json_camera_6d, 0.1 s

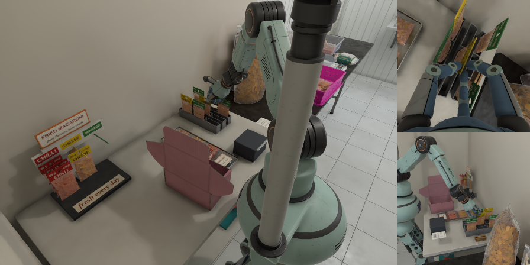R 58 -167 1334, -45 40 80, 63 -49 60, 12, tips 0 -13 147, 13 7 146, -12 7 147. Base. Camera 837, 1 -78 -62
{"arm": {"position": [0.058, -0.167, 1.334], "rotation": [-0.632, -0.774, 0.031, 0.630, -0.490, 0.602], "gripper": 0.012, "thumb": [0.000, -0.013, 0.147], "index": [0.013, 0.007, 0.146], "middle": [-0.012, 0.007, 0.147]}, "base": [0.000, 0.000, 0.000]}

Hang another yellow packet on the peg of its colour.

{"arm": {"position": [0.058, -0.168, 1.334], "rotation": [-0.632, -0.774, 0.031, 0.630, -0.491, 0.602], "gripper": 0.003, "thumb": [0.000, -0.008, 0.147], "index": [0.009, 0.005, 0.146], "middle": [-0.007, 0.004, 0.147]}, "base": [0.000, 0.000, 0.000]}
